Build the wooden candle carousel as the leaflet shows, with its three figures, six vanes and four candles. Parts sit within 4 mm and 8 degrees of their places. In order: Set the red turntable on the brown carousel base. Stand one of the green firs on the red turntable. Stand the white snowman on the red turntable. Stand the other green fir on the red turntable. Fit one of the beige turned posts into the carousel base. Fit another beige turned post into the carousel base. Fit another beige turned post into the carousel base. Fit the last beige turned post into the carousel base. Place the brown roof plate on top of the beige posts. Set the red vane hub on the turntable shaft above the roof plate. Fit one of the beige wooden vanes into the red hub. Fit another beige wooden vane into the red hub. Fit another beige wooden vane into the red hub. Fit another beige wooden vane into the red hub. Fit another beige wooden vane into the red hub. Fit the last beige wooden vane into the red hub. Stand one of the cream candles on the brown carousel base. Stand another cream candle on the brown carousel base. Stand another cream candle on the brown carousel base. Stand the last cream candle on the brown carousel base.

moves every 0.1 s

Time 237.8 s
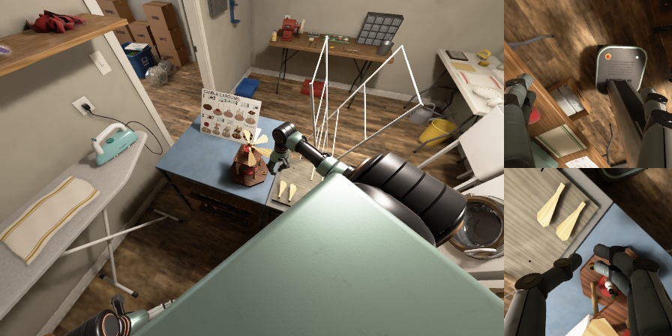C555 R532672362499600494406497467014t500484645i512515647m488515647e580611304 L421667226496600498581504558126t500575645i512426647m488426647e467618162

R529536470499507499500
R529538469500508500500
R528536471500508500500
R528535471500508500500
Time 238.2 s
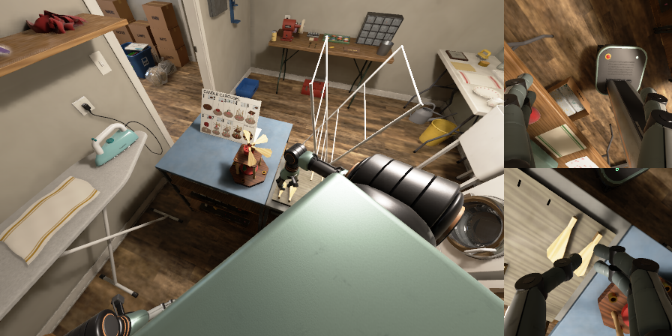C555 R544689350499600494402498479014t500484645i512515647m488515647e591609294 L421667226496600498581504558126t500575645i512426647m488426647e467618162

R525531474501508501500
R518522480501506501500
R511514487500504500500
R505506494500502500500
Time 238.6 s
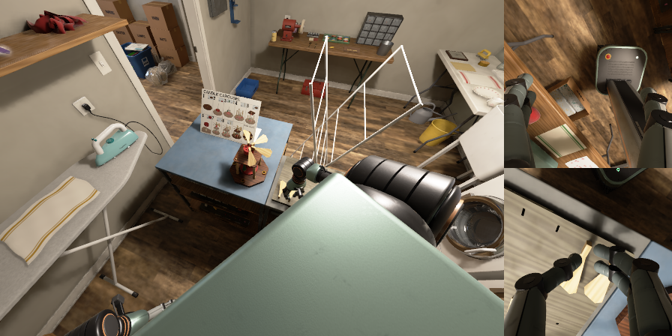C555 R551698342498600495401497487014t500484645i512515647m488515647e596607288 L421667226496600498581504558126t500575645i512426647m488426647e467619162

hold
hold
hold
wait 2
R499499500
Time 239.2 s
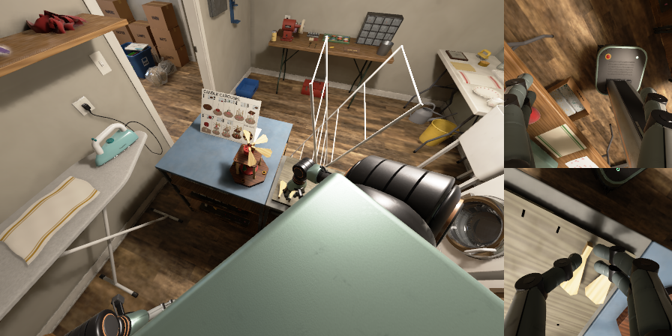C555 R551698342498600495401497487014t500484645i512515647m488515647e596607287 L421667226496600498581504558126t500575645i512426647m488426647e467618162

hold
hold
hold
R499505500
R499511500499500499500
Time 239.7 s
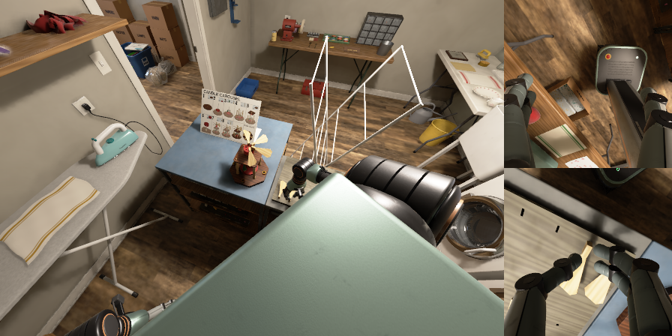C555 R551699343498600495401497487014t500484645i512515647m488515647e595608287 L421667226496600498581504558126t500575645i512426647m488426647e467618162

R500516499
R500520500
R500518499
R499512499
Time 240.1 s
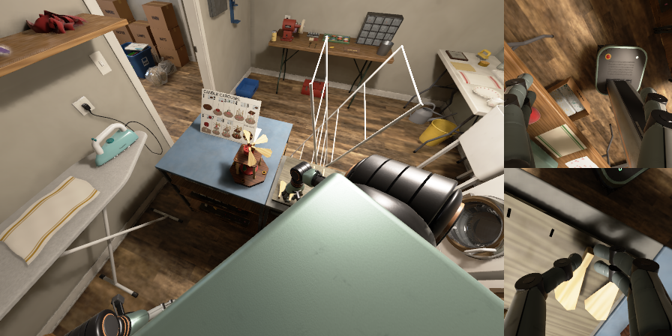C555 R551707343499600493401498487014t500484645i512515647m488515647e589613286 L421667226496600498581504558126t500575645i512426647m488426647e467618162

R499506499500500500500
hold
hold
Rt500504500i500495500m500495500
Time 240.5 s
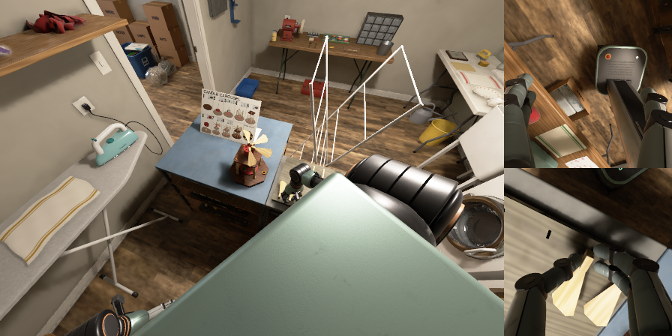C555 R551708342498600493401498487014t500484645i512515647m488515647e588614285 L421667226496600498581504558126t500575645i512426647m488426647e467618162

Ri500494500
Rt500505500i500494500m500495500
Rt500505500i500494500m500494500
Rt500499500i500494500m500494500
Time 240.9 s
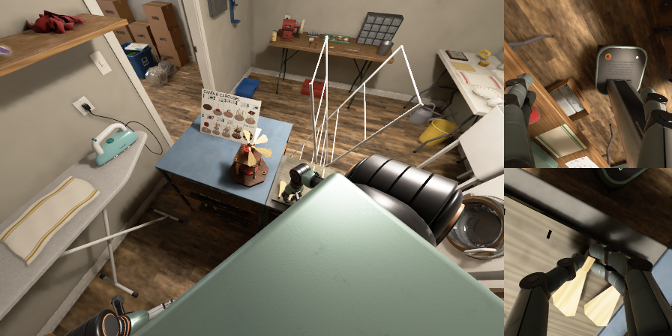C555 R551708343499600493401498487004t500488646i512509647m488510647e588614285 L421667226496600498581504558126t500575645i512426647m488426647e467618162

Rt500502499i500498499m500498499
Rt500505498i500498498m500497498
Rt500510496i500497498m500496497
Ri500497498m500495497
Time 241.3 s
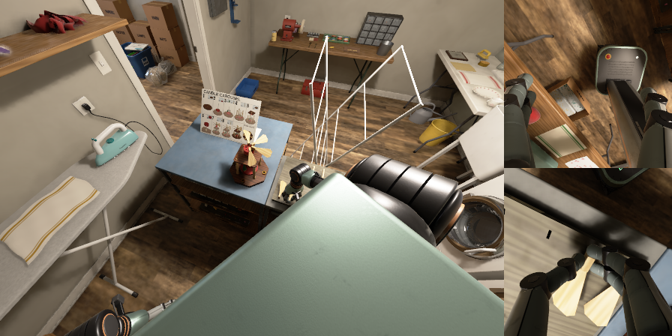C555 R551708342499600493401498487002t500489645i512506646m488509647e588614285 L421667226496600498581504558126t500575645i512426647m488426647e467618162

R500496500i500496498m500493497
R500493500t500508497
R500489500
R500488499i500497499m500492497
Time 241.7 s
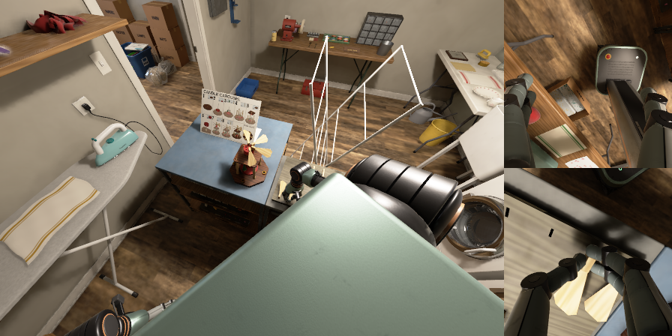C555 R551706343499600494401498487000t500490645i512506646m488509647e590613286 L421667226496600498581504558126t500575645i512426647m488426647e467618162

R500490498
R500492499
hold
hold
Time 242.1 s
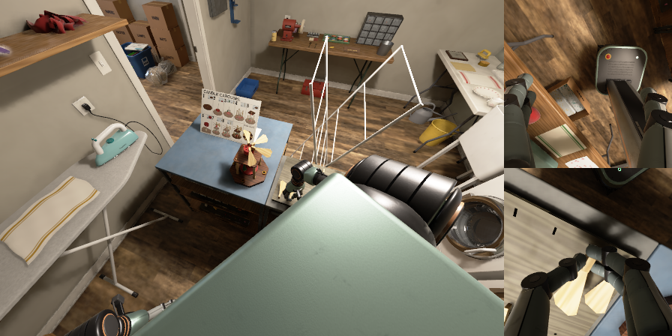C555 R551703343499600494401498487000t500490645i512506646m488509647e592611287 L421667226496600498581504558126t500575645i512426647m488426647e467619162

hold
R499493499500499500500
R498485500501498499500
R494478503503494498500
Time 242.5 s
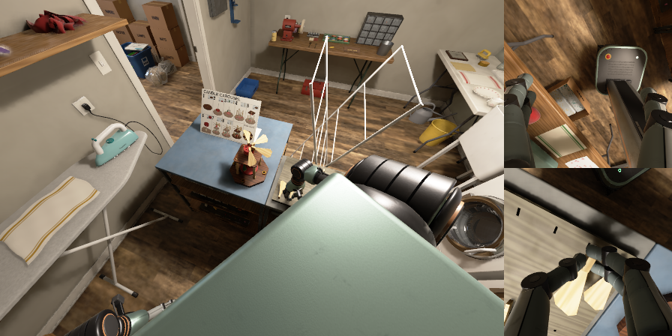C555 R551700343499600494401498485000t500490645i512506646m488509647e593609287 L421667226496600498581504558126t500575645i512426647m488426647e467618162

R488471507506489497500
R482463511508486496500
R478457514510484495500
R476456515511485495500
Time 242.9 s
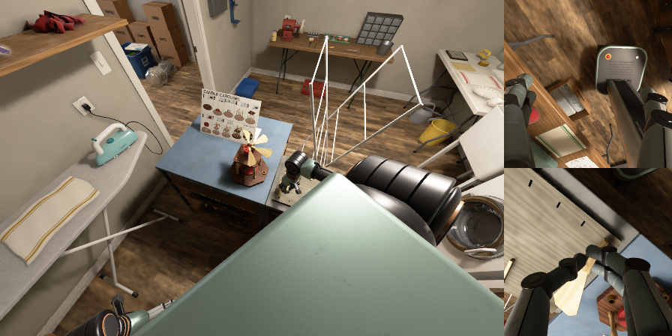C555 R544685348505600506406507467000t500490645i512506646m488509647e595607289 L421667226496600498581504558126t500575645i512426647m488426647e467619162

R475455515512485495500i500498499m500491496
R475456516511485495500
R475458519510485496500
R474463523507484497500
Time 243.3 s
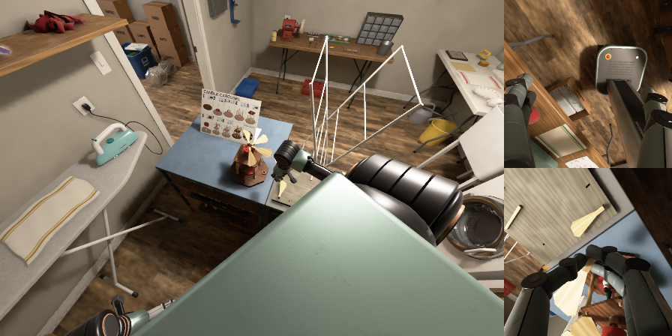C555 R534666356508597523417520449000t500490645i512506646m488509647e590610292 L421667226496600498581504558126t500575645i512426647m488426647e467618162

R471467527503481497500
R469473531499479497500
R468477535496477498500
R468482537493476498500
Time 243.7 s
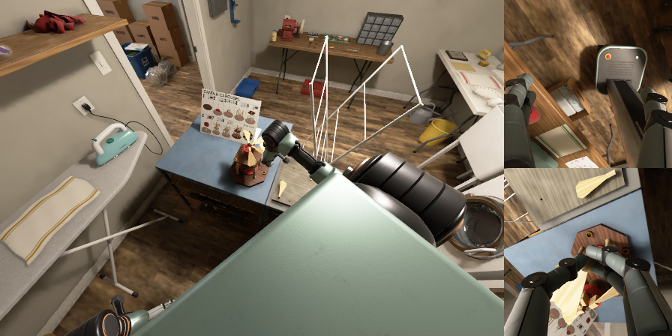C555 R520654370504597525437522425000t500490645i512506646m488509647e574616302 L421667226496600498581504558126t500575645i512426647m488426647e467618162

R468484538491475499500
R466485539490474500500
R467488537490474501500
R467493534491474502500
